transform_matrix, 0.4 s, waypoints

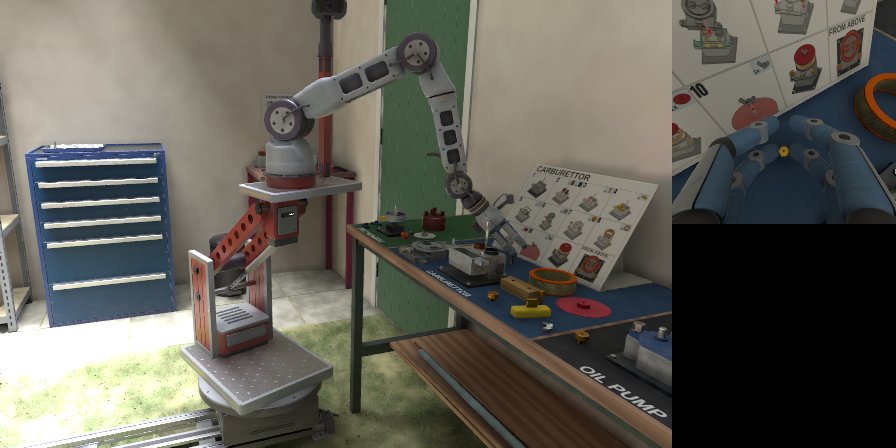R 776 405 53, 54 46 -70, 65 -76 0, 10, tips 18 -12 147, 18 13 146, -18 13 147, -18 -14 147. Base. Camera 1515 -885 473, -75 62 -25, 63 77 1
matrix: 0.536 0.650 0.540 0.776 0.456 -0.760 0.463 0.405 0.711 -0.002 -0.703 0.053; gripper: 0.010; thumb: 0.018 -0.012 0.147; index: 0.018 0.013 0.146; middle: -0.018 0.013 0.147; ring: -0.018 -0.014 0.147
base: 0.000 0.000 0.000

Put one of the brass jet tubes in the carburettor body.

matrix: 0.536 0.650 0.540 0.776 0.456 -0.760 0.463 0.405 0.711 -0.002 -0.703 0.056; gripper: 0.006; thumb: 0.018 -0.011 0.146; index: 0.018 0.011 0.146; middle: -0.018 0.010 0.146; ring: -0.018 -0.011 0.147
